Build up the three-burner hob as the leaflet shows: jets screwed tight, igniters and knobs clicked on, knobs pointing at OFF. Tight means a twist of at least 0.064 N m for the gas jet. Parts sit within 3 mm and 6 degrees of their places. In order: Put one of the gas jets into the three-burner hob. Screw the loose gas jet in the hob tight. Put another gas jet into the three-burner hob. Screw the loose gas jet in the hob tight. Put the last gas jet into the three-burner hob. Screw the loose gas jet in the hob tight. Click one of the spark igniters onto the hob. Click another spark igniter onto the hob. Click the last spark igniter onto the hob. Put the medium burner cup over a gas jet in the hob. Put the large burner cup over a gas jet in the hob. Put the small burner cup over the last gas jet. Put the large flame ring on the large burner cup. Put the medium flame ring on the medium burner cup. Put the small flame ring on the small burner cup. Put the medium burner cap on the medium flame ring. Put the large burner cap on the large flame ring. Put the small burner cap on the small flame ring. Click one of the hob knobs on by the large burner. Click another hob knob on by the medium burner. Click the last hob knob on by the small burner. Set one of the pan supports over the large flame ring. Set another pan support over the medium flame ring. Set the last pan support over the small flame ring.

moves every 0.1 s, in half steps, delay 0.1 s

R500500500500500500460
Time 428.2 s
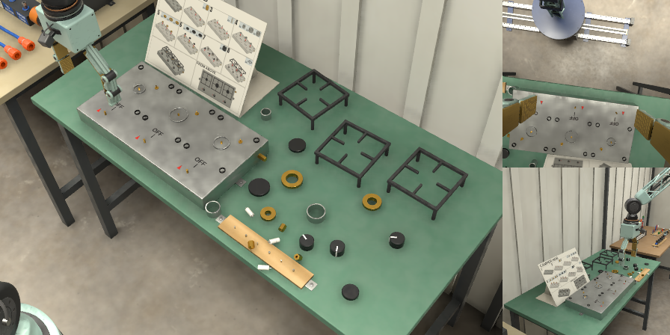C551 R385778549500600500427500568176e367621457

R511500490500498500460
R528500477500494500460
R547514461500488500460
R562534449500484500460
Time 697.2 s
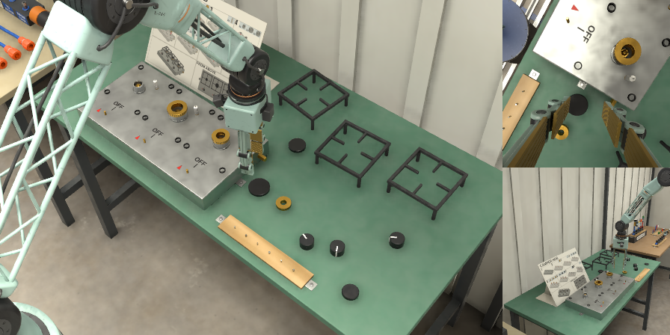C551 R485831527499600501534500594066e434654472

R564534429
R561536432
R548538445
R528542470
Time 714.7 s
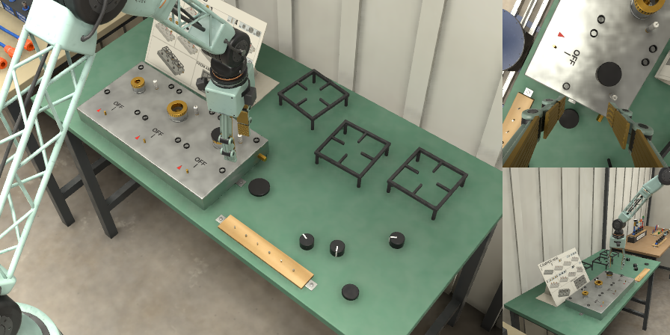C551 R475825536499600501538499592084e426651476

R543544444
R534554460
R521558473
R512554484
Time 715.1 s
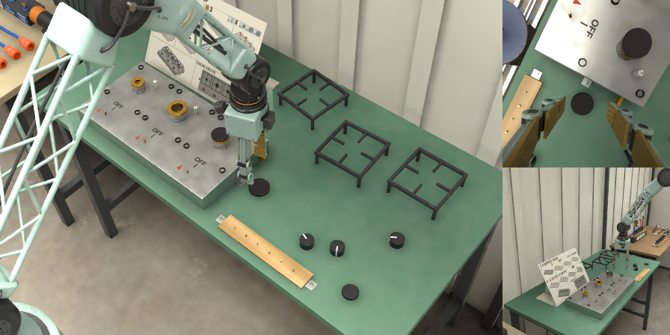C551 R485834524499600501538500592084e435655472

R504550493
R501534498
R500516500
hold
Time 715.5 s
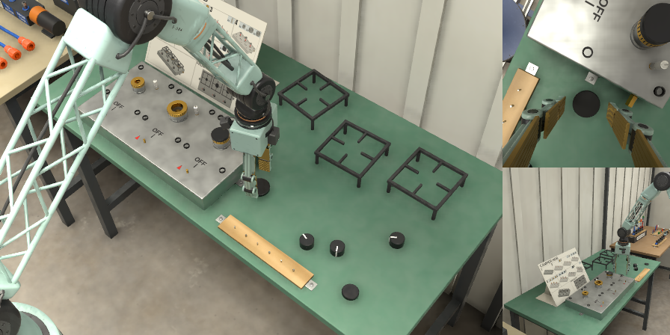C551 R486844522499600500538500592084e440661476

hold
hold
R500510500500500500490
R500520500
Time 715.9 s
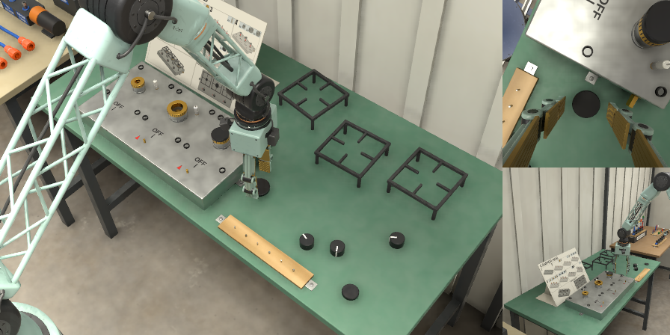C551 R486845522500600500538500592084e440661476

R500524500
R500518500
R500510500
hold
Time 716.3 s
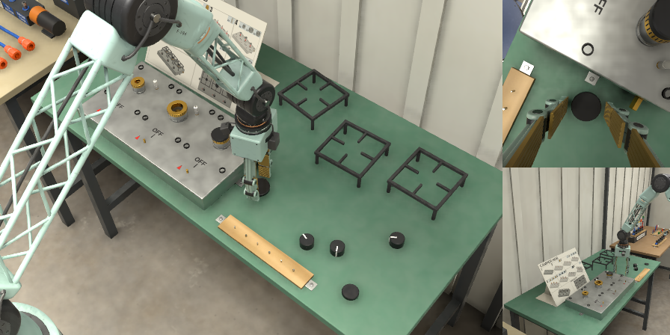C551 R486849522500600500538500592074e442664477

hold
R500500500500500500460
R500500500500500500460
R500500500500500500460
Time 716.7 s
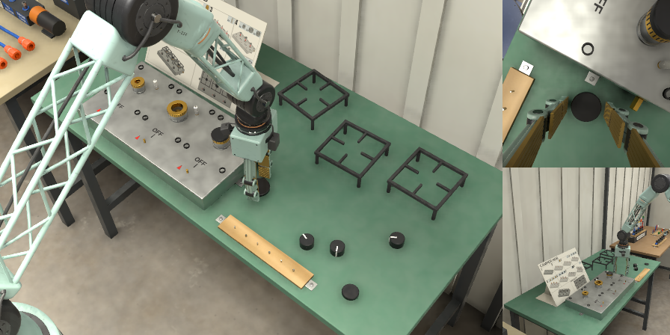C551 R486849522500600500538500592069e442664478

R500500500500500500460
R500500500500500500490
R500500500500500500490
R500500500500500500490
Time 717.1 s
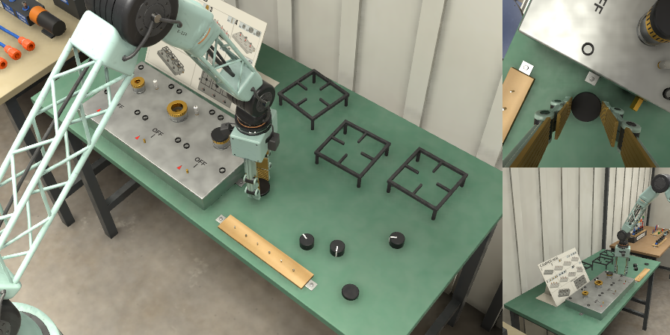C551 R486849522500600500538500592058e442664478

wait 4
R499470502
R497438505
R488410512
R478404524
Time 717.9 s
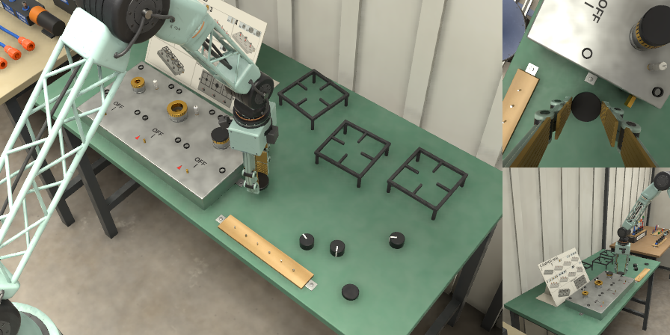C551 R486840522500600500538499592058e439660475

R461410541
R448426558
R436454571
R430470577
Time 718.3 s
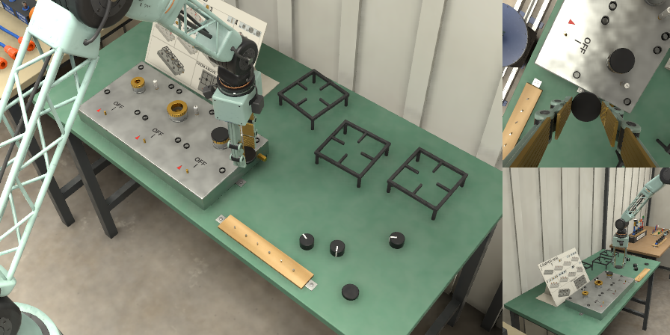C551 R476823532501600500538500592058e427650473

R426486579
R425494581
R427498582
R427498582
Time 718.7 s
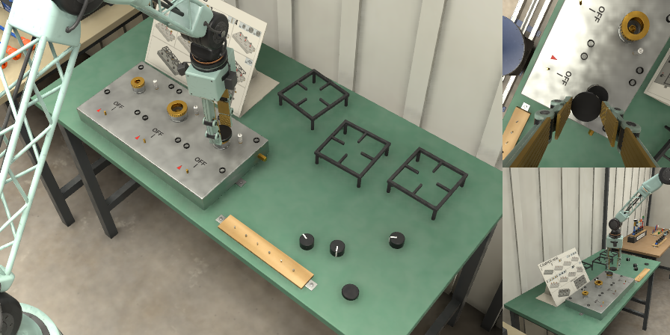C551 R460820549501600499538501592058e416650481

R425498581
R425498581
R425496581
R425498581
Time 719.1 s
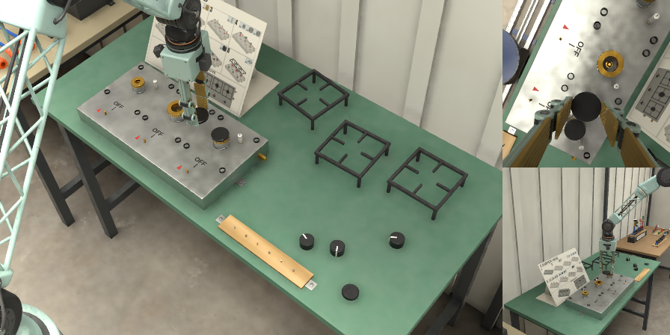C551 R444820567501600499538501592058e406653491

R430504577
R439512568
R459528543
R483536520
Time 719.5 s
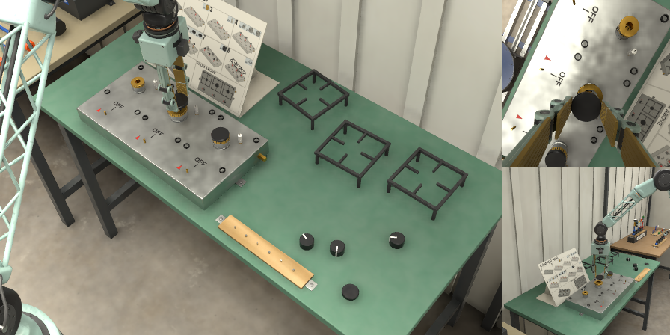C551 R430821582501600498538501592058e398658500

R498528503
hold
hold
hold
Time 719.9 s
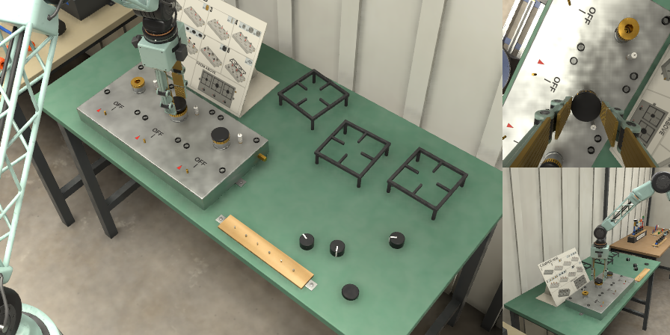C551 R429826583500600500538500592058e398661503

R500506500
R500510500
R502512501
R500510500
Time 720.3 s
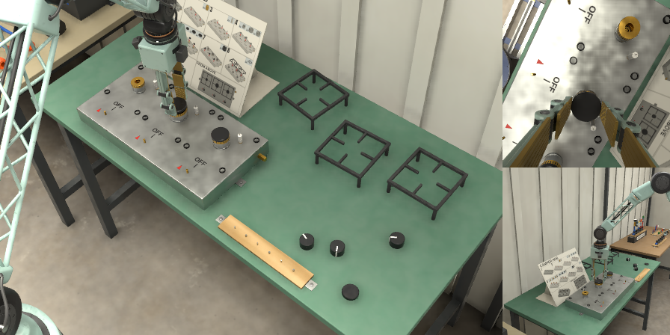C551 R429828583500600500538500592058e398661503

hold
hold
hold
hold
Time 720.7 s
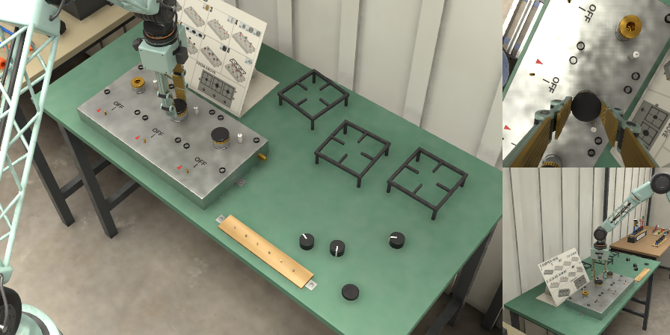C551 R429829583500600500538500592058e398662504

R500502500500500500512
hold
hold
hold
R501484498
